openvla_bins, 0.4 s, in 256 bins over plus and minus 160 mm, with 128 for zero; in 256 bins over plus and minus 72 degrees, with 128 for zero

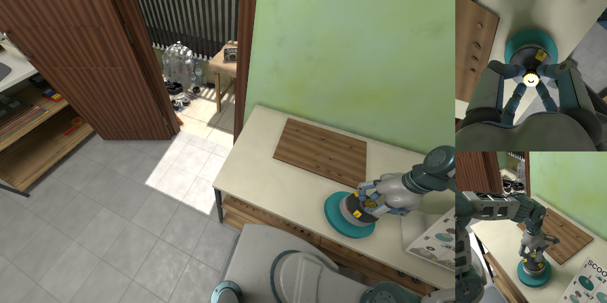R 490 175 591, 0 56 83, -67 62 -41, 37, tips 0 -28 158, 28 0 158, 0 28 158, -28 0 157. Base. Camera 1541, 0 -56 -83

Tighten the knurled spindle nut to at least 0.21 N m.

128 128 128 128 128 128 20 128 134 128 121 128 128 128 122 128 132 128 128 128 128 128
